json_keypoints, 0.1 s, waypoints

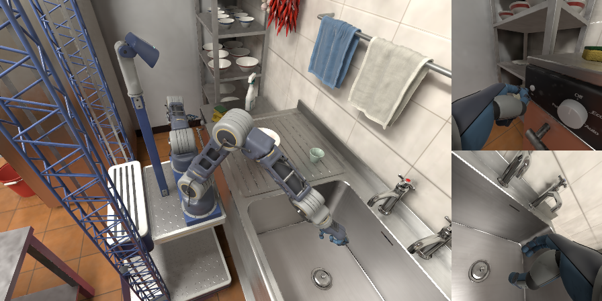R 587 -512 931, 4 -3 -100, 77 -64 5, 42, tips 12 12 104, 20 67 105, 5 67 105, -8 34 55. L 389 755 635, 75 -26 -61, -37 -93 -7, 0, tips 27 -65 80, 24 -89 104, 4 -34 54, -8 -31 49. Camera 111 -768 1725, 24 70 -68, 94 -33 -1
{"right": {"points": [582.3, -507.5, 1051.1, 563.0, -491.8, 929.7, 610.9, -531.4, 932.9], "thumb": [12.5, 12.0, 104.1], "index": [19.8, 66.6, 105.2], "middle": [5.5, 67.0, 105.1], "ring": [-8.3, 34.1, 55.4]}, "left": {"points": [298.5, 786.0, 707.6, 385.4, 746.1, 634.3, 392.7, 764.6, 635.6], "thumb": [27.2, -65.5, 79.6], "index": [23.7, -89.4, 104.1], "middle": [4.4, -34.0, 54.1], "ring": [-8.4, -31.5, 49.1]}}

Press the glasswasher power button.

{"right": {"points": [582.3, -507.9, 1050.9, 563.0, -492.2, 929.5, 611.0, -531.8, 932.7], "thumb": [12.9, 11.4, 104.0], "index": [19.7, 66.5, 105.1], "middle": [5.4, 66.9, 105.1], "ring": [-8.3, 34.1, 55.0]}, "left": {"points": [308.9, 786.6, 707.3, 394.8, 746.5, 633.2, 402.5, 765.2, 634.6], "thumb": [27.3, -65.8, 80.0], "index": [24.1, -92.6, 101.8], "middle": [4.3, -34.1, 54.1], "ring": [-8.4, -31.5, 49.0]}}
